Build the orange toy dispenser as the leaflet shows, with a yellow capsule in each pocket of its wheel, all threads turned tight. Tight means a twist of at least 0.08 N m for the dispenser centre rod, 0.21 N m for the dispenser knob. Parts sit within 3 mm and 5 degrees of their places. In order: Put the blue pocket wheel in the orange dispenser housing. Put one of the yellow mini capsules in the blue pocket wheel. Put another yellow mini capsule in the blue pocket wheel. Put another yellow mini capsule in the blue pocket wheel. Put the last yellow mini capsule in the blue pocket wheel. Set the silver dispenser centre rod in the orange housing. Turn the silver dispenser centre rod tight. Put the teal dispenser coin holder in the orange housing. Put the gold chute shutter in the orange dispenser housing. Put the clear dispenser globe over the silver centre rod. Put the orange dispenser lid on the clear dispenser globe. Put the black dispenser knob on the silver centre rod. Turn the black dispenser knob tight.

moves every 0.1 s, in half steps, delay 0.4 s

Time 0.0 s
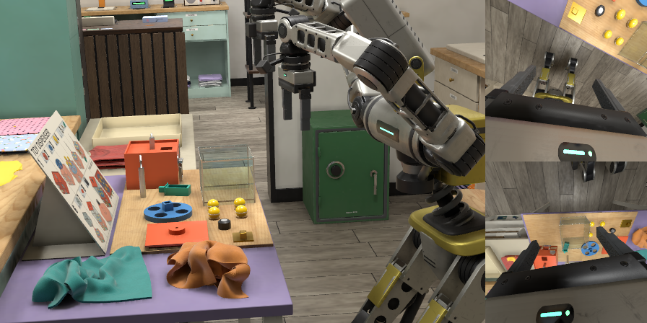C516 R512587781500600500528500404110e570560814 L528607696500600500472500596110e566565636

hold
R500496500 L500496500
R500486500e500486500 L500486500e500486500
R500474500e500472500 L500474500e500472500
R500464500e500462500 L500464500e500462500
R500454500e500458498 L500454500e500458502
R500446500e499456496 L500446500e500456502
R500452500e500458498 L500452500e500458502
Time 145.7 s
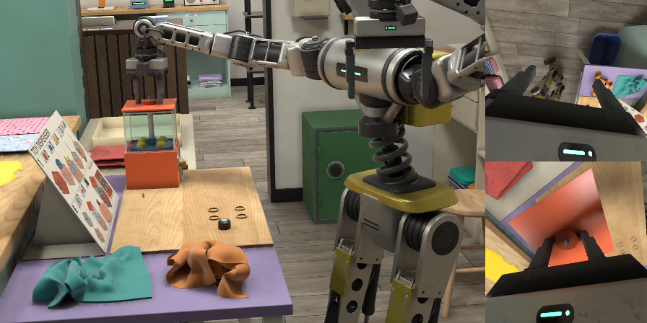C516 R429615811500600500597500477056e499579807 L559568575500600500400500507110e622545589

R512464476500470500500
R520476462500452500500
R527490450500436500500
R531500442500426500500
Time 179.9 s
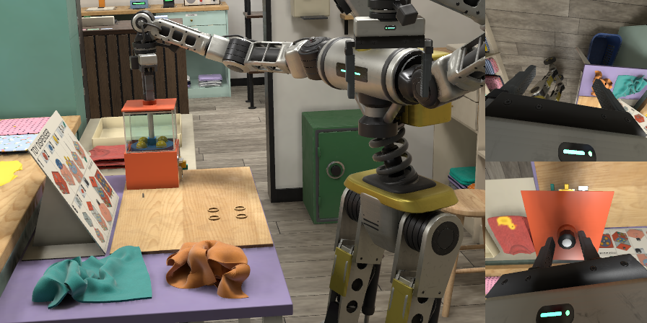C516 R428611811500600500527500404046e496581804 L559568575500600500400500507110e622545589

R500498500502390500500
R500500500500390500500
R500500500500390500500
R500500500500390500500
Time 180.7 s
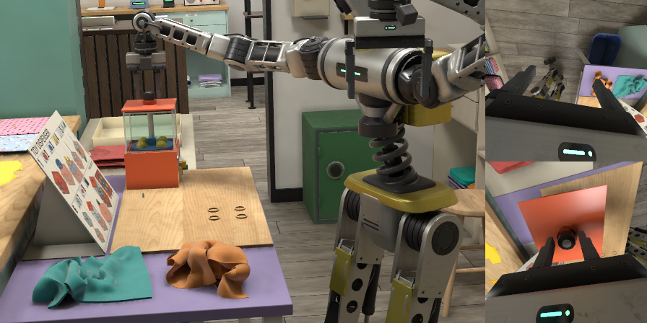C516 R429611811500600500598500519046e496580805 L559568575500600500400500507110e622545589

R500500500500390500500
R500500500500390500500
R500498500500390500500
R500498500500390500500
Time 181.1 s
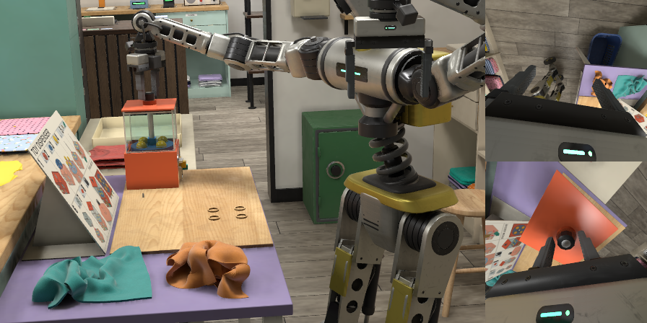C516 R429611811500600500552500585046e496580805 L559568575500600500400500507110e622545589

R500500500500390500500
R500500500500390500500
R500500500500390500500
R500500500500390500500
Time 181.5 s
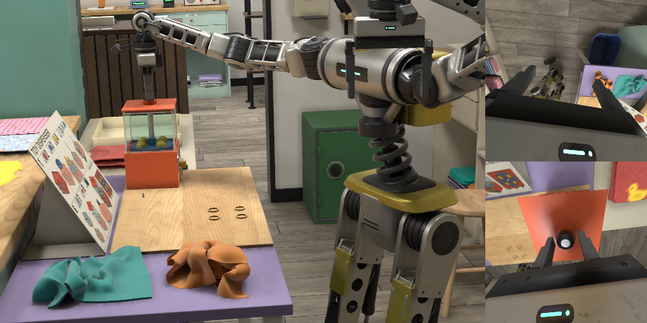C516 R429611811500600500472500596046e496580805 L559568575500600500400500507110e622545589

R500500500500390500500
R500500500500390500500
R500500500500392500500
R500500500500392500500
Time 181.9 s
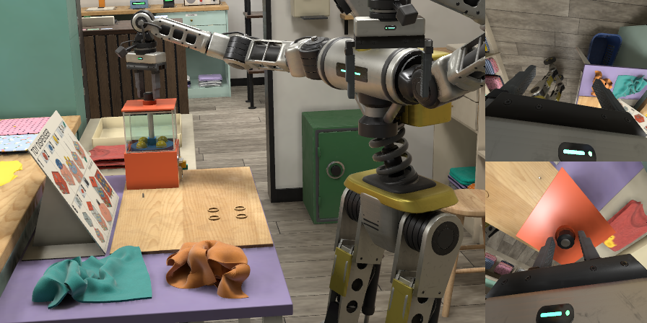C516 R429611811501600500410500544046e496579805 L559568575500600500400500507110e622545589

R500500500500390500500
R500500500500400500500
R500500500500440500500
R500500500500480500460
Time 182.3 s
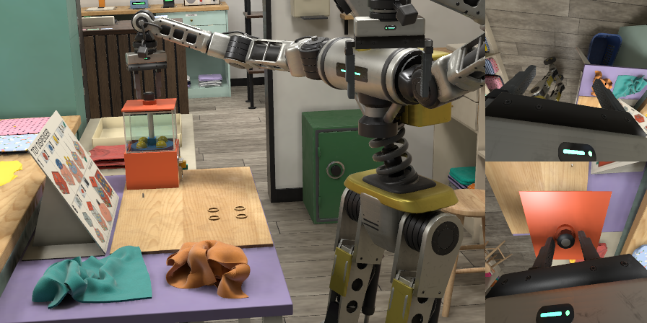C516 R429611811500600501407500464046e497579805 L559568575500600500400500507110e622545589

R500500500500498500460
R500500500500502498469
hold
R500500500500510500500
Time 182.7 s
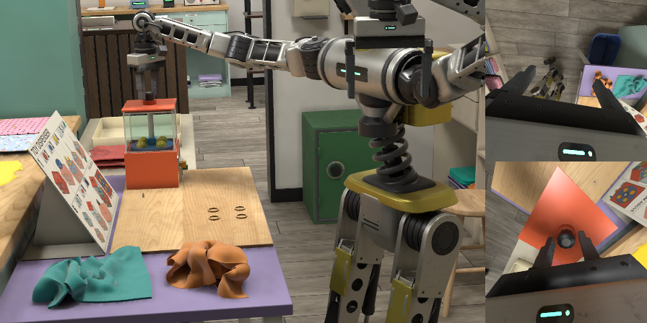C516 R429611811500600501442500419044e497579806 L559568575500600500400500507110e622545589

R500500500500550500500
R500500500500590500500
R500500500500606500500
R500500500500610500500
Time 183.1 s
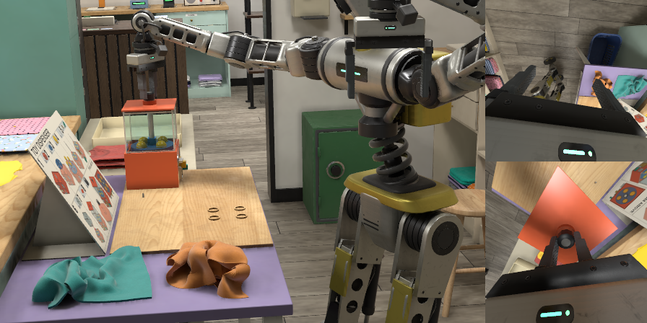C516 R429611811500600500441501419031e497579805 L559568575500600500400500507110e622545589

R500500500500610500500
R500500500500610500500
R498500500500610500500
R498500500500610500500
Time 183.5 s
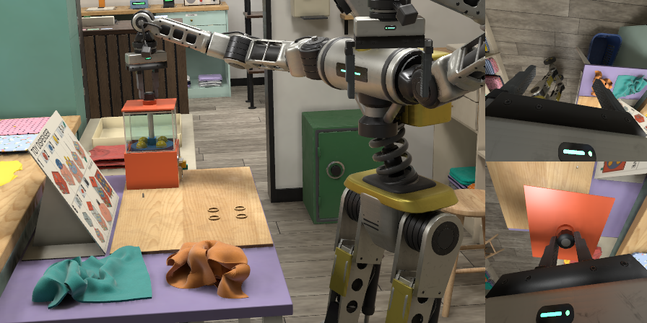C516 R429611811501600500407501463031e496579805 L559568575500600500400500507110e622545589

R498500500500610500500
R498500500502610500500
R498500500502610500500
R498500500500610502500
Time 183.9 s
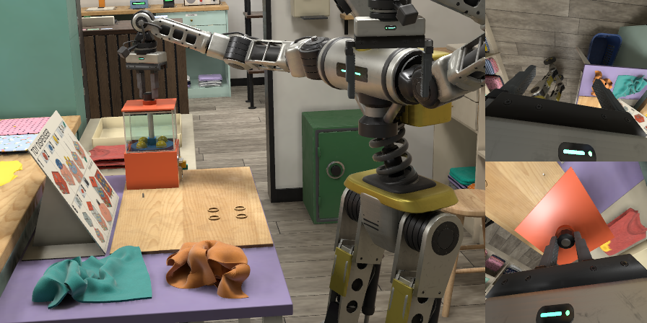C516 R429611811501600500415501552031e496579805 L559568575500600500400500507110e622545589

R498500502500610502500
R498500502502610500500
R498500502502610500500
R498500502500610500500
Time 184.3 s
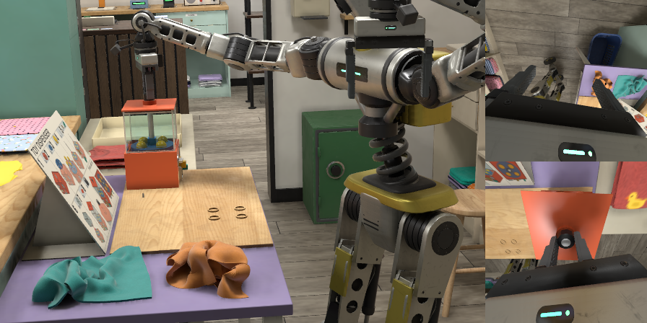C516 R429611811501600499481501598031e496580805 L559568575500600500400500507110e622545589

R498500502500610500500
R498500502502610500500e502494504
R498500502502610500500
R498500504500610500500
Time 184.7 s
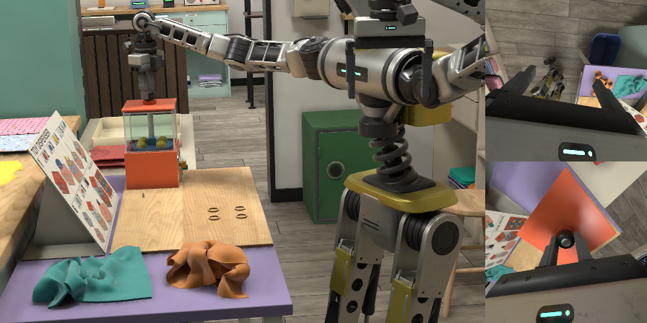C516 R429611811500600499560501580031e496580805 L559568574500600500400500507110e622545589

R498500504500610500500
R498500502500612500500
R500500502500612500500
R500500502500610500500
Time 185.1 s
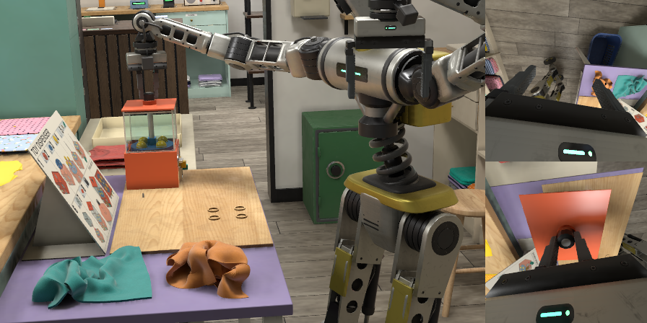C516 R429611811500600500599500510031e497580805 L559568575500600500400500507110e622545589

R500500504500610500500
R500500502500600500500
R500500502500560500500
hold
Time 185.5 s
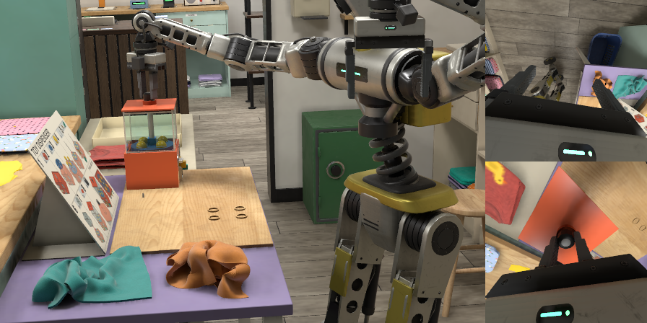C516 R429611811500600500574500433031e497580805 L559568575500600500400500507110e622545589

hold
R500500502500500500515
hold
hold
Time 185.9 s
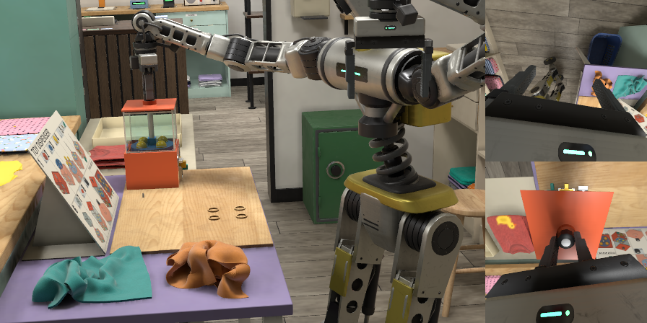C516 R429611811500600500527500404031e496581805 L559568575500600500400500507110e622545589

hold
hold
R500500500500472500500
R500500500500426500500
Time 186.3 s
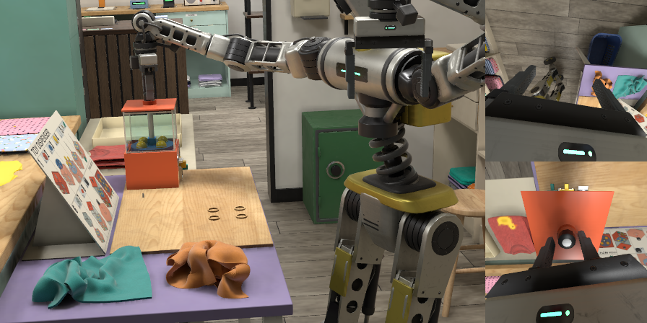C516 R429611811500600500526500403046e496581805 L559568575500600500400500507110e622545589

R500500500500398500500
R500500500502392500500
R500500500502390500500
R500500500500390500500
R500500500500390500500
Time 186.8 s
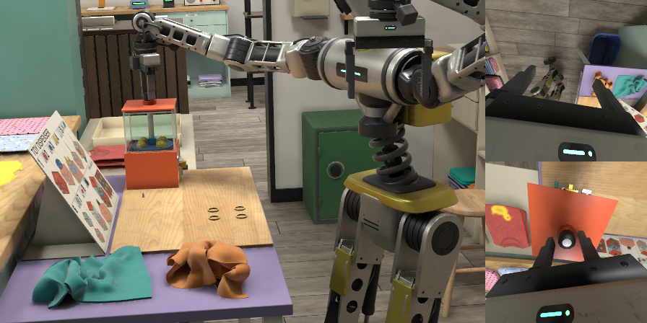C516 R429611811500600500550500413046e496581805 L559568575500600500400500507110e622545589

R500498500500390500500
R500498500500390500500
R500500500500390500500
R500500500500390500500
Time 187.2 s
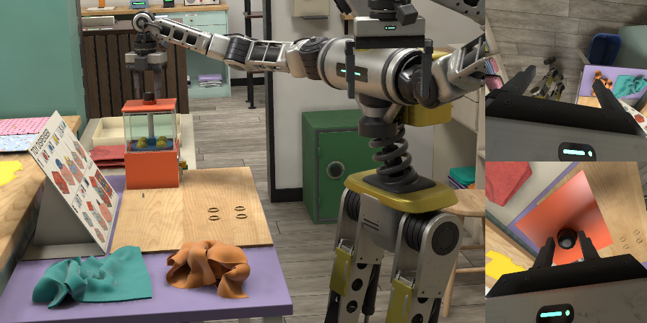C516 R429611811500600500595500468046e496580805 L559568575500600500400500507110e622545589

R500500500500392500500
R500500500500392500500
R500500500500390500500
R500500500500390500500
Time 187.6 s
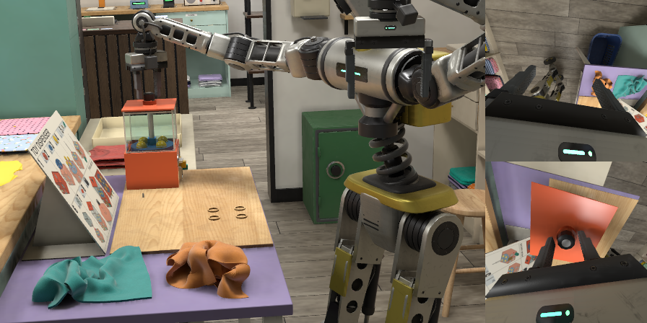C516 R429611811500600500582500557046e497580805 L559568575500600500400500507110e622545589

R500500500500390500500
R500500500500390500500
R500500500500390500500
R500500500500390500500
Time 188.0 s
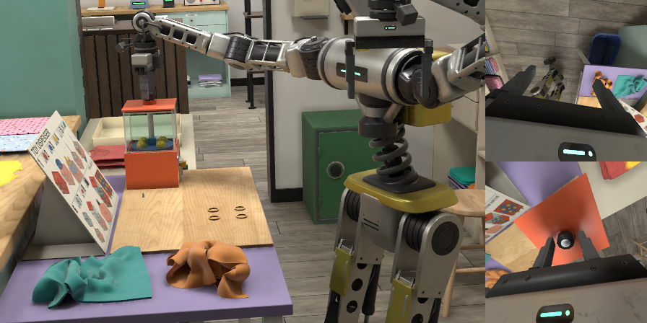C516 R429611811500600500514500599046e496580805 L559568575500600500400500507110e622545589

R500498500500390500500
R500498500500390500500
R500500500500390500500
R500500500500390500500
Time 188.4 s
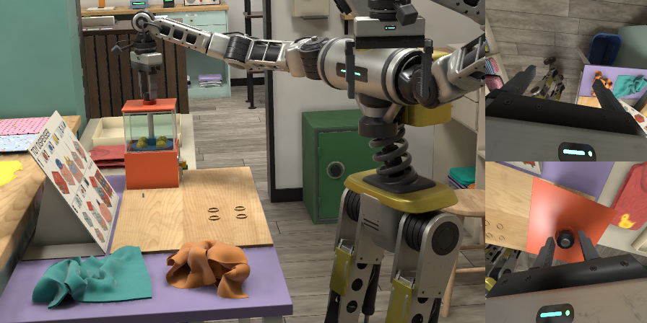C516 R429611811500600500436500577046e496579805 L559568575500600500400500507110e622545589

R500500500500390500500
R500500500500390500500
R500500500500392500500
R500500500500420500500
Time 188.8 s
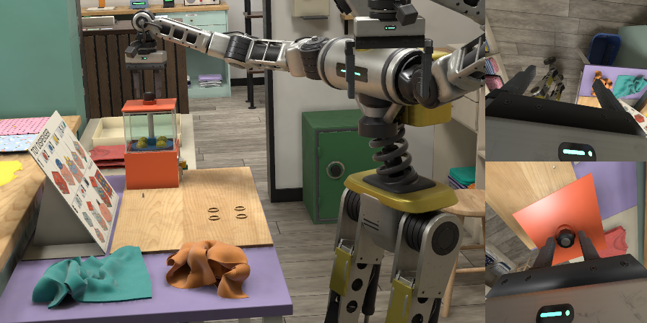C516 R429611811500600500400500504046e497579805 L559568575500600500400500507110e622545589

R500500500500464500460
R500500500500492498460
R500500500500500498460
hold
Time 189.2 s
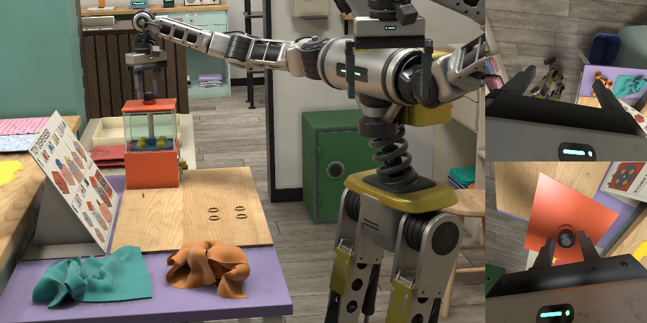C516 R429611811500600500429500430046e497579806 L559568575500600500400500507110e622545589

hold
R500500500500500500469
hold
R500500500500528500500
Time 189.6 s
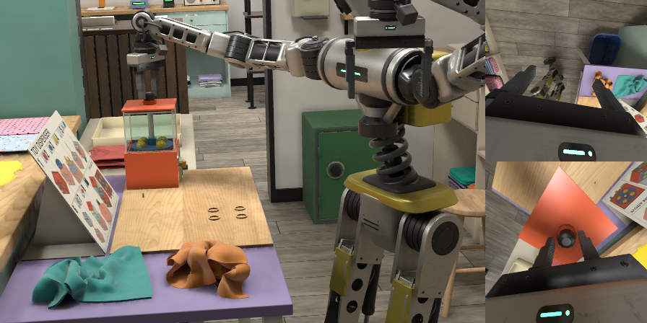C516 R429611811501600500441500419046e497579805 L559568575500600500400500507110e622545589

R500500500500574500500
R500500500500602500500
R500500500500608500500
R500500500500610500500
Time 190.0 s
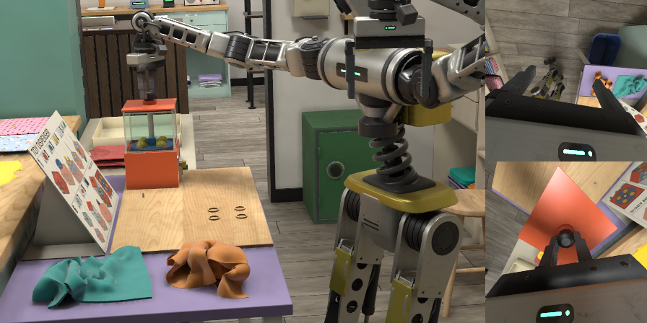C516 R429611811501600500439500420031e496579805 L559568575500600500400500507110e622545589

R500500500500610500500
R500500500500610500500
R500500500502610500500
R498500500502610500500
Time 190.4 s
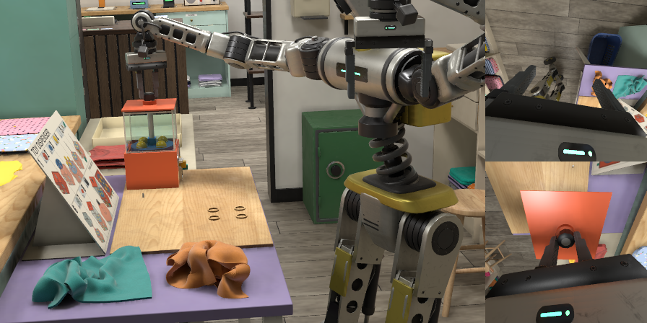C516 R429611811501600500402501483031e496579805 L559568575500600500400500507110e622545589

R498500500500610502500
R498500500500610502500
R498500500500610500500
R498500500502610500500
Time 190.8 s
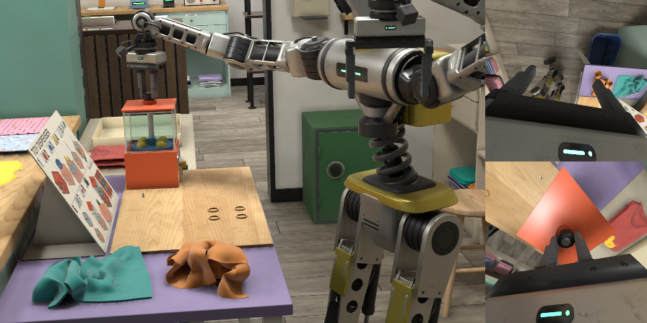C516 R429611811501600500421501561031e496579805 L559568575500600500400500507110e622545589

R498502502502610500500
R498502502502610500500
R498502502502610500500
R498502502502610500500
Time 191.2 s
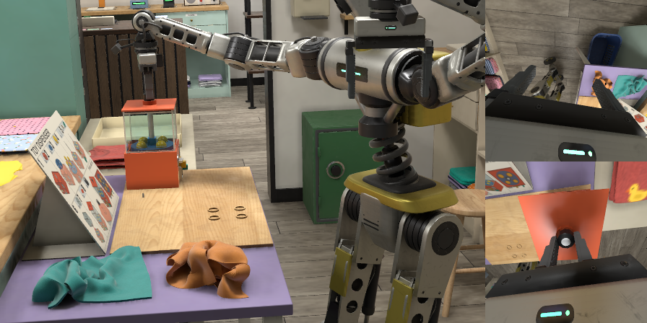C516 R429611811500600499492501600031e496580805 L559568575500600500400500507110e622545589

R498502502502610500500
R498502504500610500500
R498502504500612500500
R498502504500612500500e502494504
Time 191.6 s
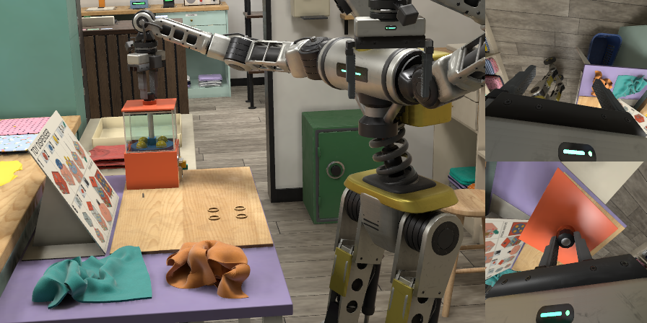C516 R429611811500600499568501574031e496580805 L559568574500600500400500507110e622545589

R498502504500612500500
R500502504500612500500
R500502504502612500500
R500502504500612498500
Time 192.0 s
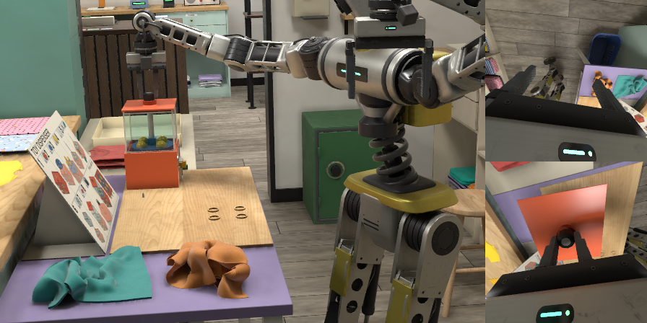C516 R429611811500600500600500500031e496581805 L559568574500600500400500507110e622545589

R500502504500612500500
R502502504500584500500
R502502502500540500500
R500502502
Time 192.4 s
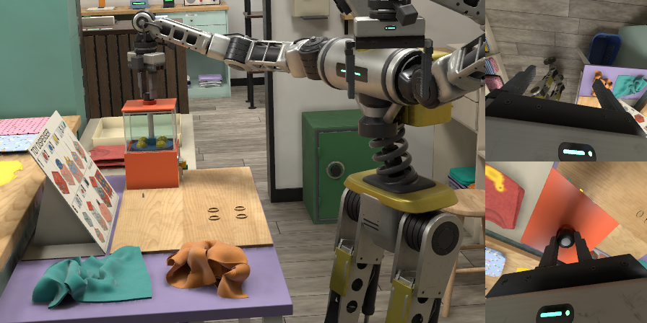C516 R429611811500600500568500427031e497580805 L559568574500600500400500507110e622545589

hold
R500502502500502498515
hold
hold
